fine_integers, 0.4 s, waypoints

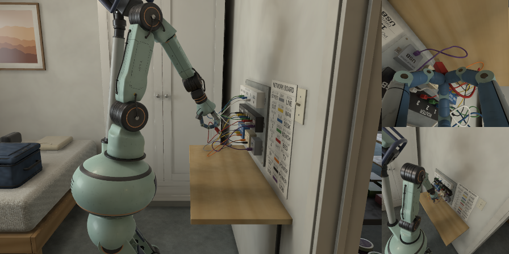R 398 126 1028, 49 7 -87, -25 97 -7, 1, tips 0 -10 132, 9 3 133, -6 0 134. Base. Camera -119 -1138 1344, 29 93 -23, 96 -30 1
39761,12559,102830,-3581,25965,38,110,0,-1004,13196,944,261,13311,-581,13,13410,0,0,0

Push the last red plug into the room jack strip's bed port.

43967,12807,107691,-5510,22165,2439,507,0,141,12357,-1047,-631,11605,1619,-890,11404,0,-1,0
